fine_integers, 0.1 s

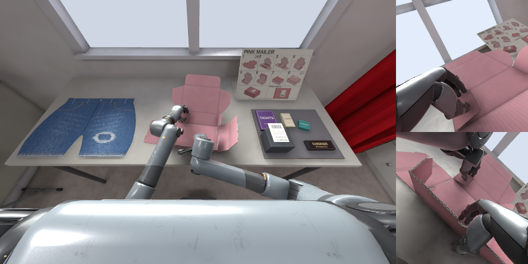R 415 0 21, -7 0 -100, 100 2 -7, 53, tips 17 13 124, 27 83 125, 6 81 125, -16 81 121. L 609 76 57, 43 -34 -84, -85 16 -50, 22, tips 17 -27 123, 25 -66 125, 6 -66 124, -14 -67 121. Base. Camera 115 -1 668, 53 0 -85, 0 -100 0
41499,41,2133,-21659,-22051,709,5275,1683,1287,12369,2682,8277,12483,560,8147,12471,-1567,8141,12109,60946,7551,5747,-17679,22827,-8306,2225,1683,-2749,12339,2526,-6624,12471,560,-6624,12428,-1436,-6697,12138,0,0,0

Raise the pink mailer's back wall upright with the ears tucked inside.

41386,-57,815,-21486,-21869,1206,5829,1583,1285,12369,2757,9207,12460,560,8467,12642,-1607,8183,12107,61273,7331,5242,-17673,22736,-8200,2212,1698,-2773,12340,2495,-6596,12476,560,-6602,12426,-1402,-6624,12134,6,0,-5
